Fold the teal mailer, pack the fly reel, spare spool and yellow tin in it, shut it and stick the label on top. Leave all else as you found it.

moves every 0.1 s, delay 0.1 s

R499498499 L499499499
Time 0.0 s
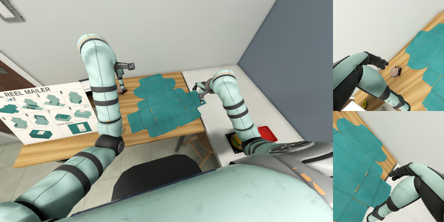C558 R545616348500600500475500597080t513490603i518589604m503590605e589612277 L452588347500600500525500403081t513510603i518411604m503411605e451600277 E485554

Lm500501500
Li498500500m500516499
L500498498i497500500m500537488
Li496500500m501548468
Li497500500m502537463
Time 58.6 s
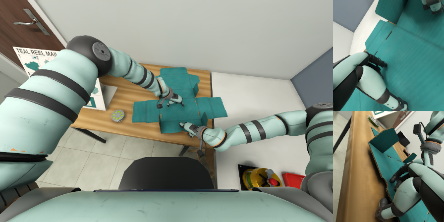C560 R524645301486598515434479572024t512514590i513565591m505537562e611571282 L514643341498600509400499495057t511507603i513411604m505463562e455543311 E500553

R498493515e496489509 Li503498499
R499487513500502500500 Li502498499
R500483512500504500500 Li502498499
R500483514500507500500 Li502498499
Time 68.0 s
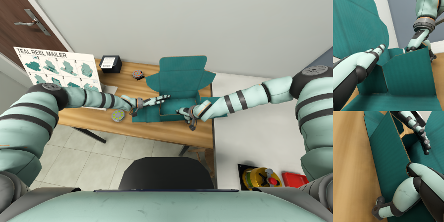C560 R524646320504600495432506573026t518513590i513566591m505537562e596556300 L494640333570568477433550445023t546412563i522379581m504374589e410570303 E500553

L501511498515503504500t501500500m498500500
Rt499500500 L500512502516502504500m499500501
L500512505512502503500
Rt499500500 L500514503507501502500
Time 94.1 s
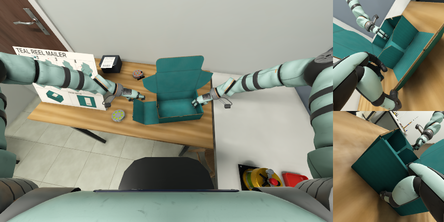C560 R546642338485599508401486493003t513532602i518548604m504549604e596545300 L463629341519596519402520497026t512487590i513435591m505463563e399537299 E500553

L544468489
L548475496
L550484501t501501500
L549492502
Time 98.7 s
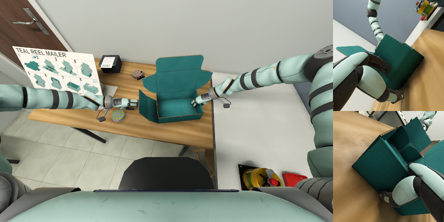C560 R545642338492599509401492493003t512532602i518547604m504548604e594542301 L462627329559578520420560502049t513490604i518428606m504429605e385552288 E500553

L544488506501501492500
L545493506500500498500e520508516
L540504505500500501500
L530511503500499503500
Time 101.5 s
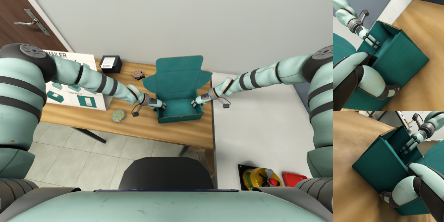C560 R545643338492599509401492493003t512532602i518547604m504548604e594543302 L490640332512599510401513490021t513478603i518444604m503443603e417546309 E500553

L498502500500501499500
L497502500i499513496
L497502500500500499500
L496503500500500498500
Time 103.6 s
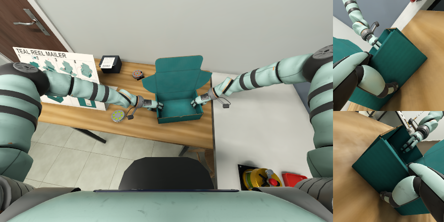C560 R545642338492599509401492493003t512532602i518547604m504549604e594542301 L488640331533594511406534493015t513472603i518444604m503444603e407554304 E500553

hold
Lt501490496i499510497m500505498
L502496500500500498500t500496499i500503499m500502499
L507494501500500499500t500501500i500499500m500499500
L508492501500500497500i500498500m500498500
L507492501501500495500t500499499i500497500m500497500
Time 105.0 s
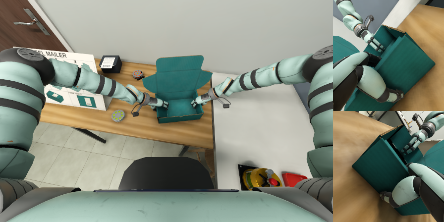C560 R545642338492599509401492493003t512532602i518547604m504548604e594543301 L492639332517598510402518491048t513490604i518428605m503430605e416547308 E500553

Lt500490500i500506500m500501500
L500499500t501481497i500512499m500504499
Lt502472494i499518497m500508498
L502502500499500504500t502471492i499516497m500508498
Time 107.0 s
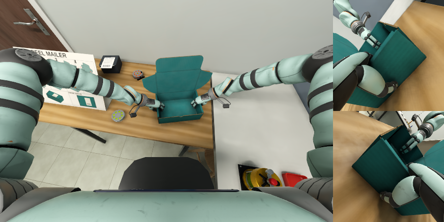C560 R545643338492599509400493493003t512531602i518547604m504548604e594543301 L488641331516598510402517491012t513470602i518446604m504446604e414548307 E500553

hold
hold
L499499499500501497500
L497498499501501493500
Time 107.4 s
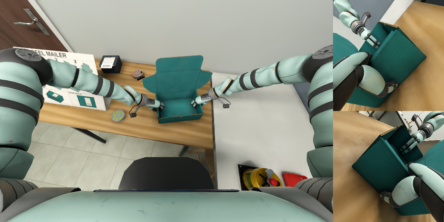C560 R545643338492599509400493493003t512531602i518547604m504548604e594543302 L488641332516598510402517491011t513470602i518447604m504446603e414548308 E500553

L497498499501501492500t502480492i499513496m500509497
L498499499501501492500
L498498500501501492500
L497497500501501492500
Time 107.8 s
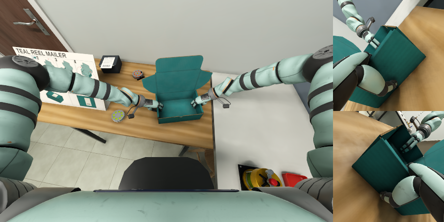C560 R545643338492599509401492493003t512532602i518547604m504548604e594542301 L487640331526596511404527492007t513468602i518449604m504449603e409551305 E500553

L497497500501501492500
L497498499501501493500t503478491i500509497
L496498499
hold
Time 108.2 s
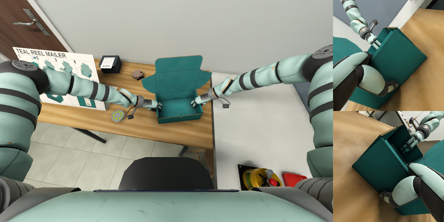C560 R545643338492599509401493493003t512532602i518547604m504548604e593542301 L487640331530595511405531493007t513470603i517450603m504450603e407553304 E500553

hold
L499499500500501496500
L502500500500500500500
L503500500500500503500
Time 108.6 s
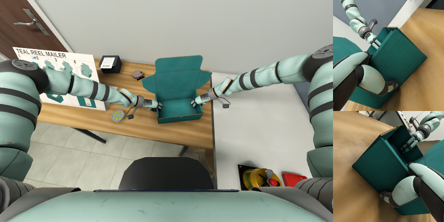C560 R545643338492599509400493493003t512532602i518547604m504548604e593542301 L487640331528595511405529492007t513470603i518450603m504450603e408553305 E500553

L503500501499500504500t502479490i499507498m500506496
L504501501499500505500
L505500500500500505500
L504500501500500503500
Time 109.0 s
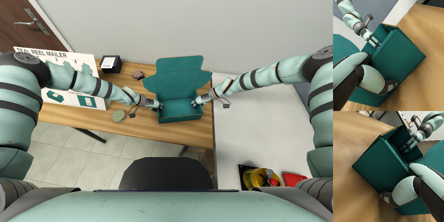C560 R546643338492599509400493493003t512531602i518547604m504548604e594543302 L488641331519598510402520491004t513468603i517451604m504450602e412549307 E500553

Li500507497
hold
hold
L502503500t502482492i500505498
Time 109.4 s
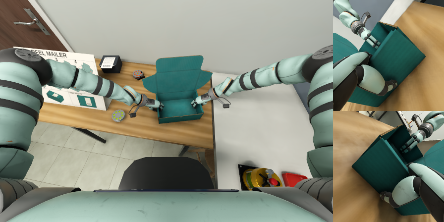C560 R546643338492599509400493493003t512531602i518547604m504548604e594543302 L488641331516598510402517491004t513468603i518451603m504451602e414548307 E500553

L501505499t502484493i500504499m500505497
L501507500t502486494i500504499
L502509500t502487495
L502510500t502487495i499507497m500501501
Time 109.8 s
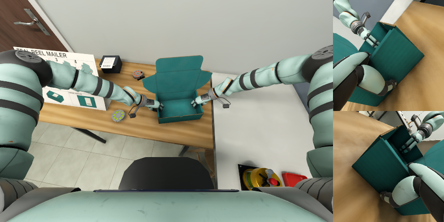C560 R545643338492599509400493493003t512532602i518547604m504548604e594543302 L488641331517598510402518491004t513466602i518450604m503450602e413548307 E500553

L502511500
L502511500
L502511500
hold
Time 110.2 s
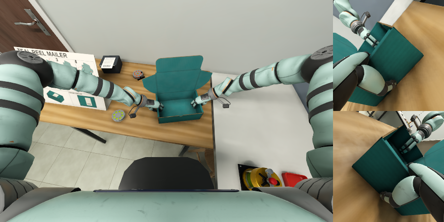C560 R545643339492599509400493493003t512532602i518547604m504548604e594543302 L488642332517598510402518491004t512466602i517450603m503449603e413549308 E500553

hold
R500504500 L502505500
R499500501500500500500 L501499500500501500500
R497500499500502500500 L499499502500503499500
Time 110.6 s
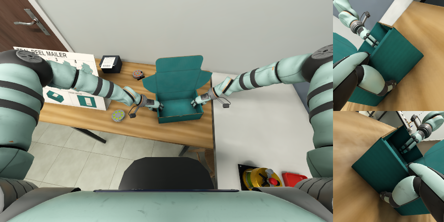C560 R545642338493599509400493493003t512531603i518547604m504548604e594542302 L487641331517598510402518491005t512467602i517450603m503449604e413548307 E500553

R495500495500504501500 L496499504500505499500
R492500491500507501500 L493499506501507500500
R491500489500508500500 L492500507501508500500e518490506
R491500489500507501500 L492500506500508499500t501488495i500507498e519493506
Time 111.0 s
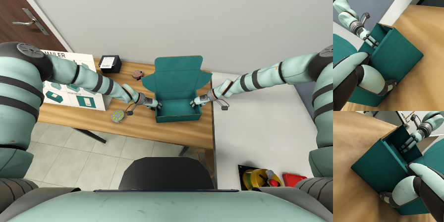C561 R543642335494599509400493501004t512531603i518547604m504548604e595541300 L485641332518598508402518499005t513466602i517449604m503449604e416545307 E500553

R492500491500506501500 L494500505500507500500e515496504
R494501494500504500500 L497500503
L499500501t502487495i500509497m501504499
R498500498
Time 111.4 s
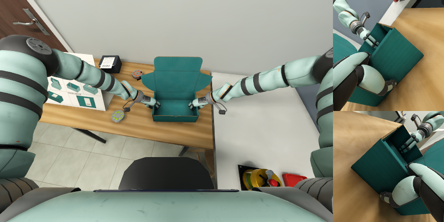C560 R541642333494599510401494509004t512531603i518546604m504548604e597541298 L482641334518598507402518506005t513466602i518449604m503448604e421542309 E500553

hold
Lt501487495i499508497
Lt501495499i499498500m500499500
L500500499t499517505i500475501m499486502
Lt499545499i501455495m499460497
Lt500558490i500449488m500448490
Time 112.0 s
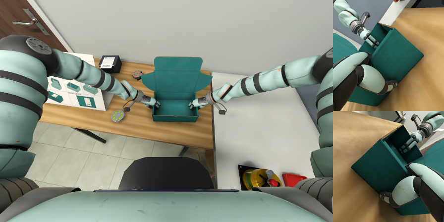C560 R541642333494599510401493509004t512531603i518547604m504548604e597541298 L483641335518598507402518506020t512473605i517438606m504442605e421542309 E500553

Lt500546487m500454485
Lt499529485
Lt500513490i500491493
hold
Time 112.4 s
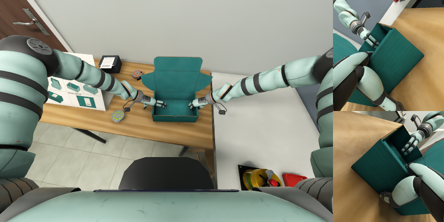C560 R541642333494599510401493509004t512531603i518547604m504548604e597541298 L483641335519598507402518506081t512527593i517395593m503391592e421542309 E500553

Rt503519492i499490496m500495498 L500499499t501500500i500501502m500502502
R499500500t501508497i499496498m500498499 L500493499t501498502i500501500m500501500
R499500501t500499500i500501500m500501500 L501486500t500493505i500505503m500503501
Ri500501500m500501500 L501475500t500497503i500503502m500504503
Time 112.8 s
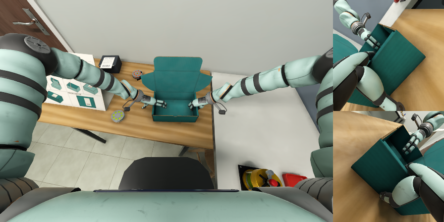C560 R541642333494599510401493509005t512531603i518547604m503549604e597541298 L483639334519598507402518506081t513529591i517393592m503391592e421541309 E500553

Rt500498500i500501500m500502500 L500465499t500495503i500505503m500503501e496474496
R500494499t500498500i500502500m500502500 L500460499t500489506i500510505m500505502e496470494
R500486499t500496500i500505500m500505500 L499460499t500501499i501500500m500501501e497471493
R499474500t500488501i500513501m500511501 L490466497498493500500t500499501i500501501m500501501e485476489
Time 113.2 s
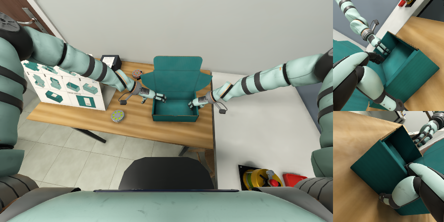C561 R540640332494599510401493509010t512528603i518550604m503551604e597540298 L483624334518598507402518506081t513521597i517401596m503396594e419529306 E500553

R499464499t501484501i500518501m500514501 L477474495497483501500t500507496i500494498m500497500
R499460498t501480501i500520501m500515501 L464480493496476502500t500501499i500499500m500499500
R500460498t501483500i500516500m500516500 L456485492496471502500t500503498i500497499m500500501
R504463498501499501500t500489500m500512500 L453487492496469502500t500502499
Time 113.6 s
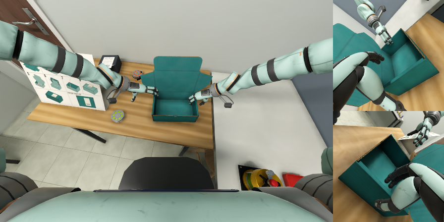C561 R540625333494599510401493509044t513511604i518569605m503566606e597528296 L471614333514599507404516478081t513524594i518397595m503394595e407519298 E500553

R511466497502498504500t500494500 L451488492495469502500i500499499
R521465494502497508500 L452490491495469503500
R531462492503496510500e537496465 L453491491495469504500
R536461491505495512500e543507458 L453491492496469503500
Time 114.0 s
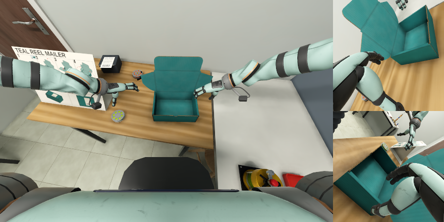C561 R547609331485598513401484505061t513502604i518576605m503576605e604518287 L449609330507600506425509434081t513526594i518396594m503395596e386520281 E500553

R539462490505495512500e540512455 L453492492496470503500e475509461
R539467491504495512500e532515460 L453495492495471503500
R536473492504495511500e522513469 L456496493496473503500
R523484495503497507500e511507483 L471497496498482502500
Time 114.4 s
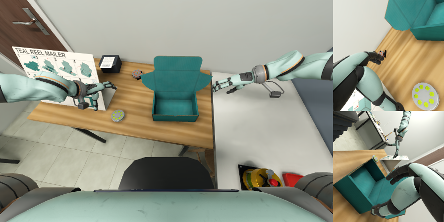C560 R563594328467592519406467496061t513502604i518576605m503576605e621521268 L428606327502600501462502408081t513526594i518396594m503395596e373523264 E500553

R509494498 L489499499499493501500
hold
hold
hold
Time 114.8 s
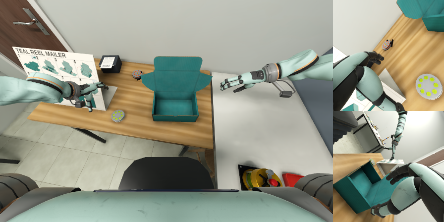C560 R567591327463591520407463494061t513502604i518576605m503576605e624523263 L423606327501600500473500404081t513526594i518396594m503395596e372523259 E500553

hold
L500498498
R500498497 L500498497
hold
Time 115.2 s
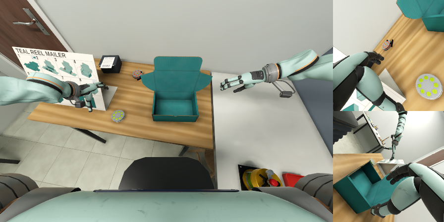C560 R567591327463591520407463494061t513502604i518576605m503576605e624523263 L423606326501600500472500404081t513526594i518396594m503395596e372523259 E500553

hold
L499498499
hold
B500500499
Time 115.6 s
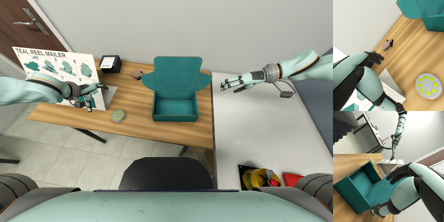C560 R567591326463591520407463494061t513502604i518576605m503576605e624523262 L423606326501600500472500404081t513526594i518396594m503395596e372523259 E500553

B502501490
B505503474
B508505457
B510506445
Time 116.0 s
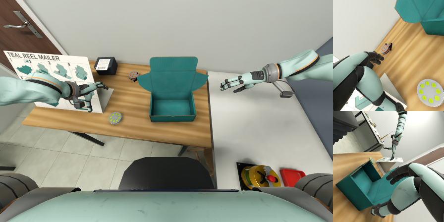C560 R567591327463591520407463494061t513502604i518576605m503576605e623523265 L423606326501600500472500404081t513526594i518396594m503395596e371523257 E500553

B512507439
B512507440
B510506447
B508504459
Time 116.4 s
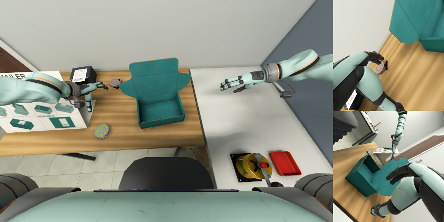C561 R567591326463591520407463494061t513502604i518576605m503576605e624523264 L423606326501600500472500404081t513526594i518396594m503395596e371523255 E500553

B504502476
L501498498
hold
hold
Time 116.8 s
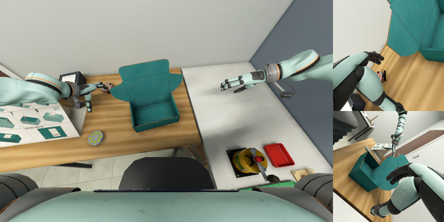C561 R567591326463591520407463494061t513502604i518576605m503576605e624523262 L423606326501600500472500404081t513526594i518396594m503395596e371523258 E500553

hold
hold
hold
hold
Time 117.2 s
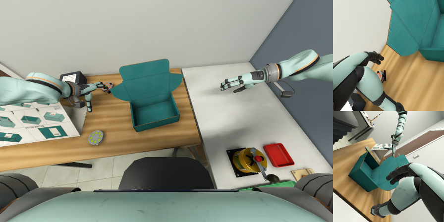C560 R567591326463591520407463494061t513502604i518576605m503576605e624523262 L423606326501600500472500404081t513526594i518396594m503395596e372523259 E500553

hold
L491502513
L481507529500498500500e505505518
L474512540500486500500
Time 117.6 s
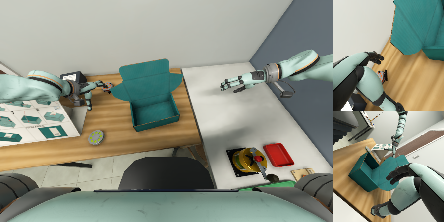C560 R567591327463591520407463494061t513502604i518576605m503576605e624523263 L420607331501600500473500404081t513526594i518396594m503395596e372523261 E500553

L471515546500473500500
L474514547501466501500
L478512545501463501500
L483511544501462501500
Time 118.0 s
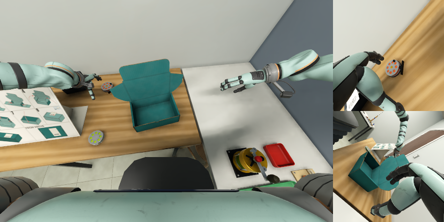C561 R567591326463591520407463494061t513502604i518576605m503576605e624523262 L409614350501600499513499401081t513526594i518396594m503395596e377527273 E500553

L487511544501462501500e534514546
L490512543501464502500e540515545
L494514539501468502500
L498516529502478501500
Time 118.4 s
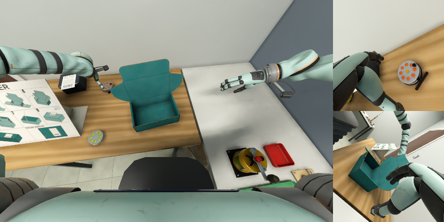C561 R567591326463591520407463494061t513502604i518576605m503576605e624523262 L404620370501600499563498422081t513526594i518396594m503395596e391533292 E500553

L500516517502489501500
L499510506501496501500
L499502501
hold
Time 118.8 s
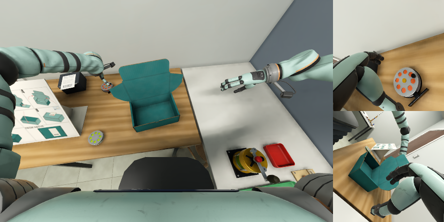C561 R567591326463591520407463494061t513502604i518576605m503576605e624523261 L404626376500600500574499433081t513526594i518396594m503395596e401542300 E500553

hold
hold
hold
L499498499
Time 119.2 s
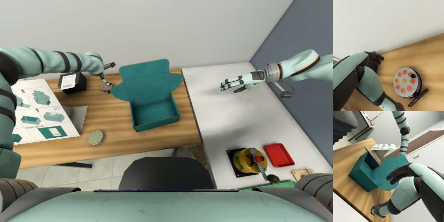C561 R567591326463591520407463494061t513502604i518576605m503576605e624523262 L404626377500600500574500433081t513526594i518396594m503395596e401542300 E500553

L498498499
hold
hold
hold
L500515502500498500500t500495503i500504503m500505503
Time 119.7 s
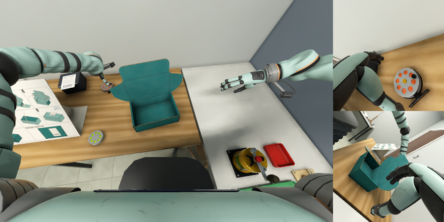C561 R567591326463591520407463494061t513502604i518576605m503576605e624523262 L403626377500600500574500433081t513526594i518396594m503395596e401542300 E500553

L500530504500497500500
L500531503i500504503m500505503
L500526500t500498502i500504503m500504503
L500518498i500504503m500504503
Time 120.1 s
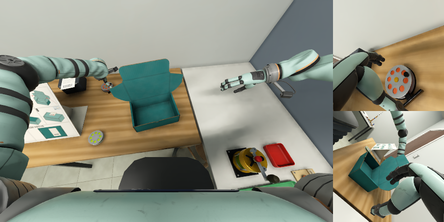C561 R567591326463591520407463494061t513502604i518576605m503576605e624523262 L403636378500600499576500435081t513522596i518399597m503400598e405550303 E500553

L500510498t500499501i500505503m500504503
L500504499t500497501i500505503m500504503
Lt500496502i500505503m500505503
Lt500496502i500504503m500505503
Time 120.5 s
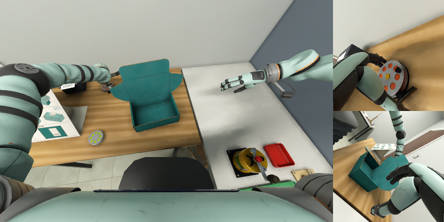C561 R567591326463591520407463494061t513502604i518576605m503576605e624523262 L403643378500600500576500435081t513520598i518404600m503404602e407555303 E500553

L499498498t500497502i500505503m500505502
Lt500497502i500506503m500505502
Lt500497502i500503501m500505501
Lt500497502m500504500
